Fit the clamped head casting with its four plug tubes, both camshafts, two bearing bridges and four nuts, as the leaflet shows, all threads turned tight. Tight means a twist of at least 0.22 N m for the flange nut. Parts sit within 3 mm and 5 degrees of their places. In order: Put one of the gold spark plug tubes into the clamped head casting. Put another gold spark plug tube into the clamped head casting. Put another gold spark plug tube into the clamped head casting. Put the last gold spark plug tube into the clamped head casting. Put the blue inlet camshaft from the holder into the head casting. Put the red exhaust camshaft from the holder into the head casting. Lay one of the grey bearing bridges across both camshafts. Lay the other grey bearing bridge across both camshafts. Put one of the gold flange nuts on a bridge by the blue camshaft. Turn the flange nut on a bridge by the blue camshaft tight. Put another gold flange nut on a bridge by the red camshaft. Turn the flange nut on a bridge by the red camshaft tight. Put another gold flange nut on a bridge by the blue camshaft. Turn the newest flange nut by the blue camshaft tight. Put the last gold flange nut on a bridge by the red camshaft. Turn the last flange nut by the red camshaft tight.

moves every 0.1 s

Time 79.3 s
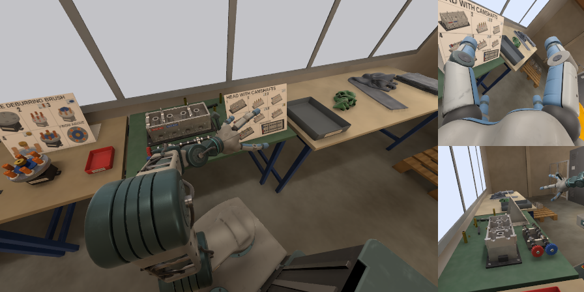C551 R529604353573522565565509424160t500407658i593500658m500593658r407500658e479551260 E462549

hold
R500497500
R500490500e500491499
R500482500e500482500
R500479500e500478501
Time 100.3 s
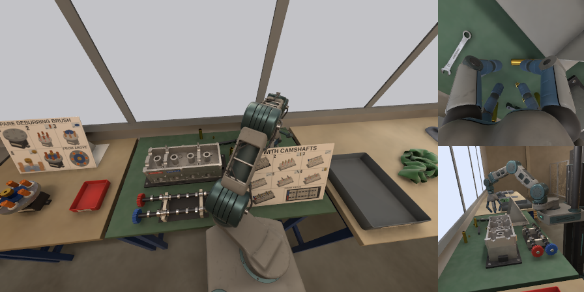C550 R567659383501600492400500493055t500463657i537500657m500537658r463500658e532570330 E494549

R499513500500501500500
R500522499500503500500
R501528499500504500500
R500531499
R500532499501501499500
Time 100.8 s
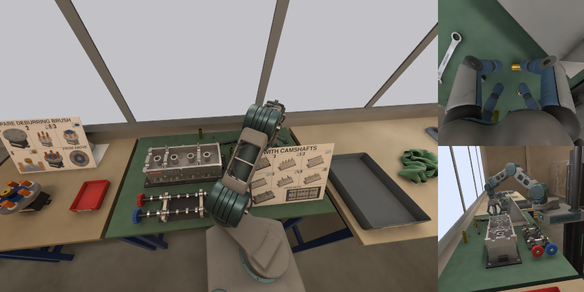C550 R567671382500600491400500497055t500463657i537500657m500537658r463500658e534574332 E494549

R500529500
R500523500
R500517500500500500500
R500511500
R500506500
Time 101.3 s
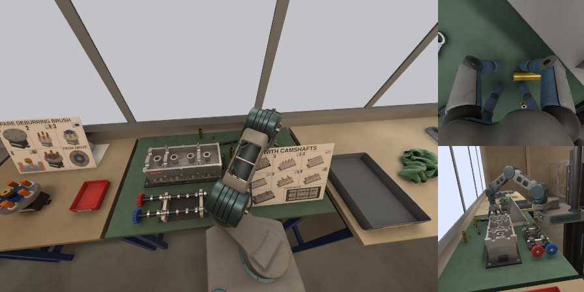C550 R567682382501600492400501498055t500463657i537500657m500537658r463500657e535579335 E494549

R500505499
Rt500505500i495500500m500495500r502500501
Rt500512500i488500500m500488500r509500501
Rt500512500i488500500m500488500
Rt500512500i488500500m500488500r510500501
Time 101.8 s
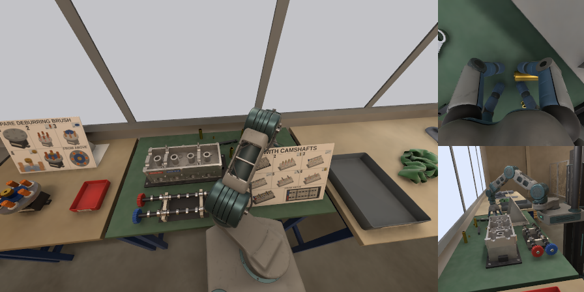C550 R567682383501600494400501497037t500472658i529500658m500529658r467500657e535579335 E494549

Rt500505500i495500500m500495500r512500500
Rt500505500i501500500m500500499r512500500
Rt500500499i497500498m500496498r501500499
Ri496500498
Rm500496499
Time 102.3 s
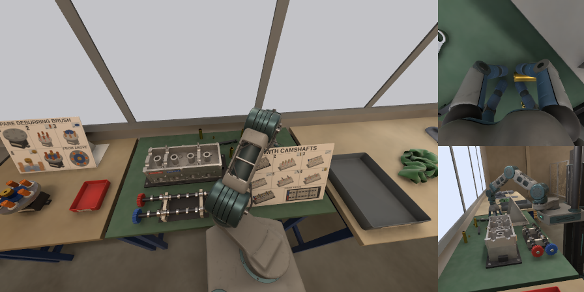C550 R567683383501600494400501498028t500478657i526500658m500526658r475500657e535579335 E494549

hold
hold
hold
hold
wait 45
R498502502499495500500
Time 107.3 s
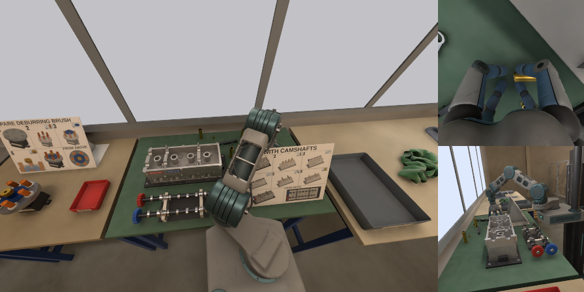C550 R567683383501600493400501497029t500478657i526500658m500525657r474500656e536579335 E494549

R497501507500490501500
R495500512501486501500
R495500515501484501500
R494500517501483501500e497507506
R494500518502483501500
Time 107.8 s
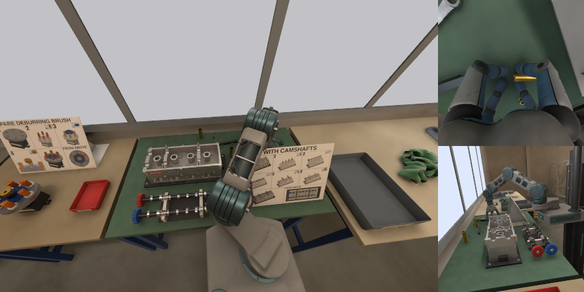C550 R564683390501600495405499470029t500478657i527500658m500525658r474500656e535581338 E494549

R494500518502483501500
R495500519502484501500
R494500518502486501500
R494500517502488500500
R495500516502489500500
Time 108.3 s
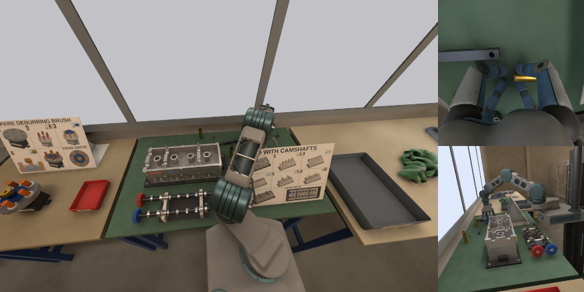C550 R561682399500600497415499447029t500478657i526500658m500526658r473500657e535583343 E494549

R496501515502491501500
R497502512502493501500
R497502509502495500500
R499502505
hold
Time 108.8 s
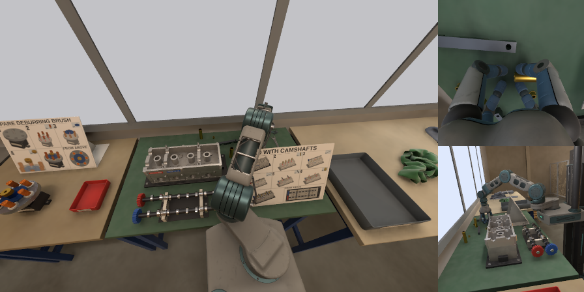C550 R560683405500600500422500437029t500478657i526500658m500525658r473500657e535585345 E494549

R500502501
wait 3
R500501500
R500496499501500500500
R500491497503500500500
R500487495504500499500
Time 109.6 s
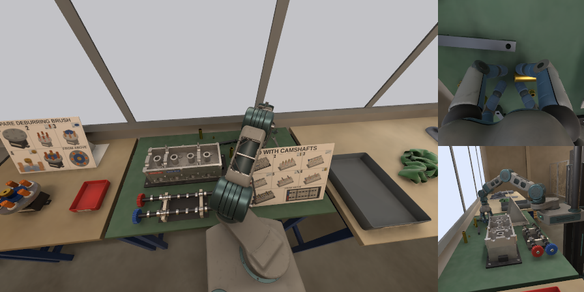C550 R560680404500600503422502437029t500478657i526500658m500526658r473500657e534583343 E494549

R499486494503500499500
R499487494503500500500
R499488493503500500500
R499489492503500500500
R499490491503500500500
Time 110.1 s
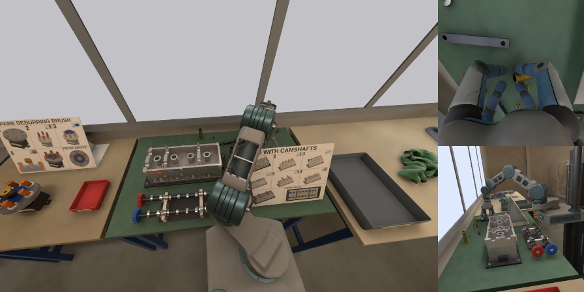C550 R559674400501600509422506437029t500478657i526500658m500526658r473500657e532577337 E494549

R499490490503500500500
R499490490503500499500
R499492489503500499500
R499493488503500500500
R499494487503501500500e495495485
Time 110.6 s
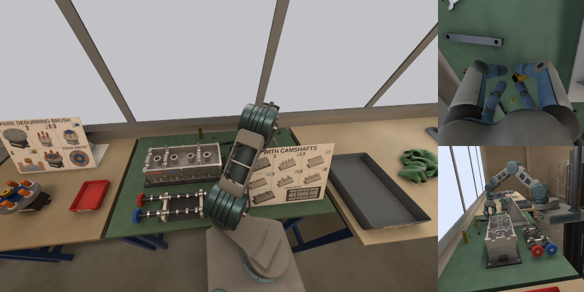C550 R559669394502599515422511438029t500478657i526500658m500526658r473500657e529571329 E494549

R498495487503500500500
R498495487503500500500
R499497487503500500500
R499498487503500499500
R498499486503500499500
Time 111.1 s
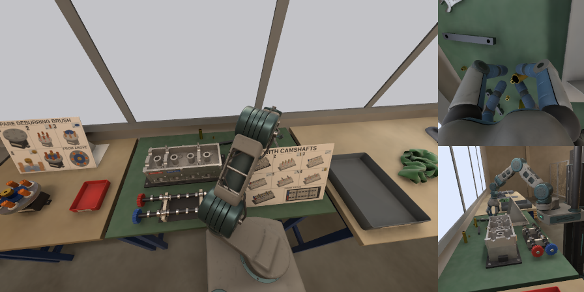C550 R558667388503598522422516439029t500478657i526500658m500526658r473500657e527568320 E494549

R498500486503500500500
R499501487502500500500
R499501492501500500500
hold
hold
hold
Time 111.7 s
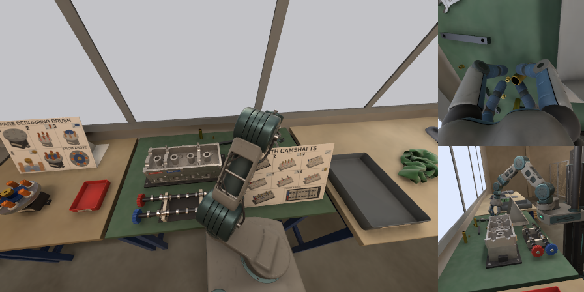C550 R557667383503597524422517439029t500478657i526500657m500526658r473500657e525565315 E494549

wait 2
R500500500t500501500i496500499m500495499r501500500
R500499500t500502500i495500498m500494498r502500499
R501497502i494500498
R501495505501500500500
R501496509504503499500
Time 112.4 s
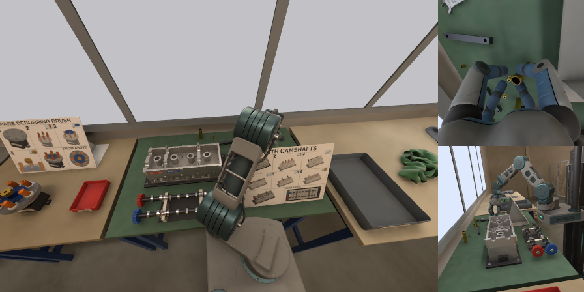C550 R558666385503597525422518440026t500479657i526500658m500525658r475500656e525565315 E494549

R501498512507505497500
R501498515510507496500
R501498519512509496500
R502498521513510496500
R501499520513509496500
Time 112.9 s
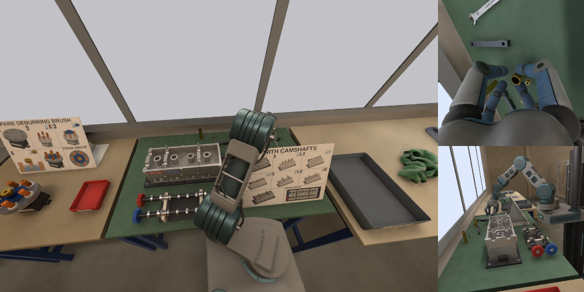C550 R559665395514589543416534458026t500480657i526500658m500525658r475500656e523566314 E494549

R501499517512507497500
R501499514510506498500
R501500510507504498500
R500500507505503498500
hold
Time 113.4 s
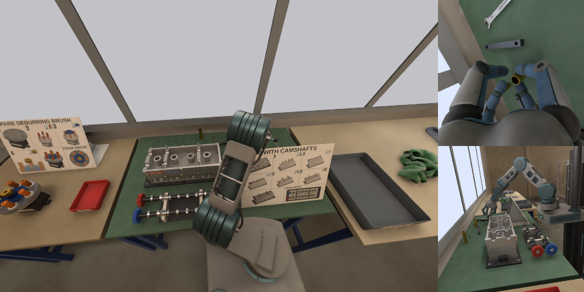C550 R559665401521582554414542470026t500480657i526500658m500525658r475500656e521567315 E494549

hold
hold
hold
hold
R500501500
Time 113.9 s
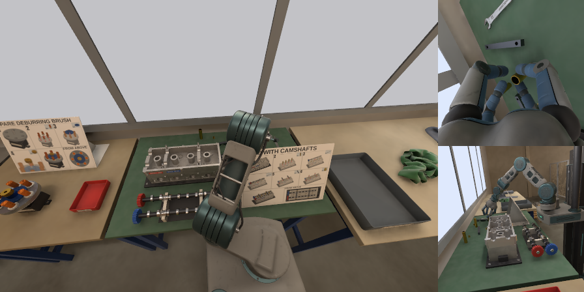C550 R559665401522582554414542471026t500480657i526500658m500525658r475500656e521567315 E494549

R500503501
R500504501
R500503500
R500502499
Rm500495498
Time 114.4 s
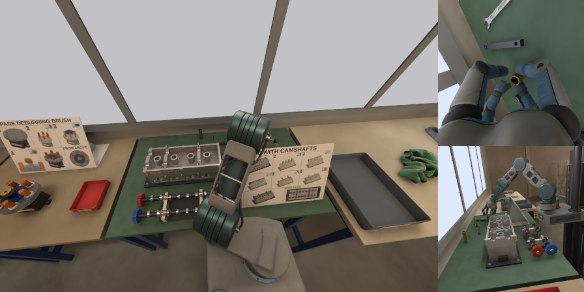C550 R559666402522581554414542471026t500480657i526500657m500525658r475500656e521568316 E494549

Rt500496500i498500499m500499499r498500501
Rt500489501i505500500m500506500r493500502
Rt500485501i510500500m500511500r489500502
Ri511500500m500511500
Rr494500500
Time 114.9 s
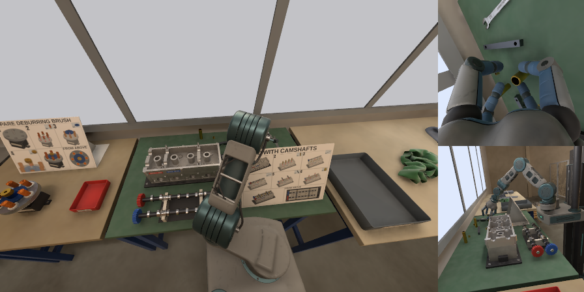C550 R559666401522582554414542470048t500466658i533500657m500533658r466500658e521568316 E494549

Ri503500500m500503500
Rt500499500
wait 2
R500490500
R500479500501501501500t500505500i495500500m500495500r505500500
R500471501501507505500
